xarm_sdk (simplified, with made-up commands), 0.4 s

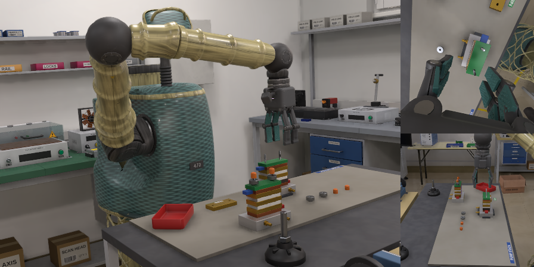R 568 39 182, 0 1 -100, -100 8 0, 63. Camera 1482 -972 410, -78 61 -15, 62 78 -6
arm.set_servo_cartesian([567.7, 38.7, 182.4, -179.9, 0.6, -94.6])
arm.set_gripper_position(482)

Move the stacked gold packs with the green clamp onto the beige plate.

arm.set_servo_cartesian([542.3, 24.6, 168.6, -180.4, 0.4, -94.6])
arm.set_gripper_position(477)
